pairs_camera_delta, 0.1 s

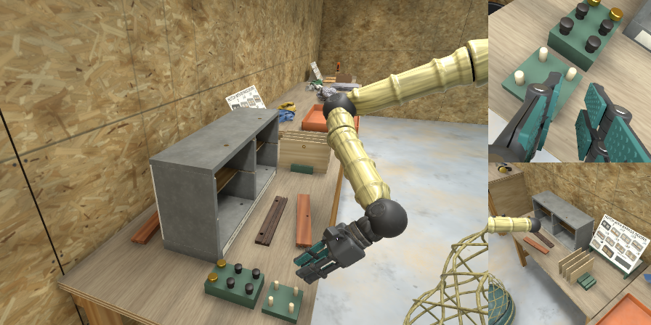R 158 271 701, -70 63 34, 2 -46 89, 26. Base. Camera 632, -1 -91 -42

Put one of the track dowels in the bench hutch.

position x=+1 y=+8 z=-13 rotation rx=-2.9 ry=+0.4 rz=-0.5
